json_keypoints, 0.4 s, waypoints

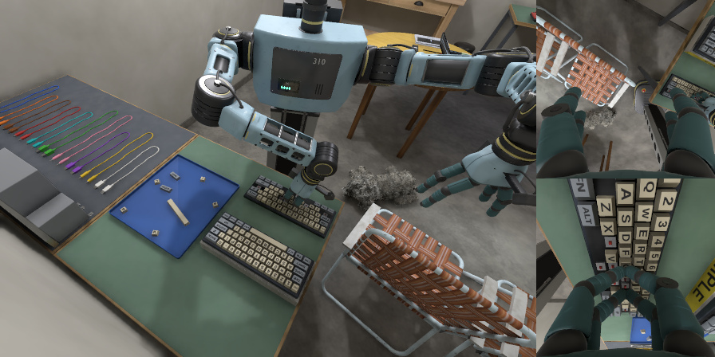R 372 22 51, -10 -24 -96, 93 -37 0, 0, tips 18 -7 131, 19 7 131, -19 6 130, -19 -6 131. L 497 341 298, 0 0 -100, 0 -100 0, 112, tips 19 66 131, 19 -66 131, -19 -66 131, -19 66 131. Base. Camera 834 -35 688, -64 -4 -77, -13 99 6
{"right": {"points": [384.0, 51.0, 166.9, 362.5, 25.6, 51.1, 381.1, 18.2, 51.0], "thumb": [18.4, -6.6, 130.7], "index": [18.6, 6.5, 131.2], "middle": [-18.6, 5.9, 130.4], "ring": [-18.6, -5.7, 130.5]}, "left": {"points": [496.8, 340.8, 417.9, 496.6, 274.8, 297.9, 496.6, 406.5, 297.8], "thumb": [18.6, 66.1, 131.0], "index": [18.6, -66.1, 131.0], "middle": [-18.6, -66.1, 131.0], "ring": [-18.6, 66.1, 131.0]}, "base": [0.0, 0.0, 0.000]}

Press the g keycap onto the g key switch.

{"right": {"points": [382.6, 49.6, 151.5, 361.2, 24.1, 35.8, 379.8, 16.7, 35.7], "thumb": [18.3, 2.0, 126.8], "index": [18.6, -6.6, 124.1], "middle": [-18.6, -6.1, 124.4], "ring": [-18.6, 6.3, 124.5]}, "left": {"points": [496.5, 340.7, 418.1, 496.2, 274.8, 298.1, 496.2, 406.5, 298.0]}}
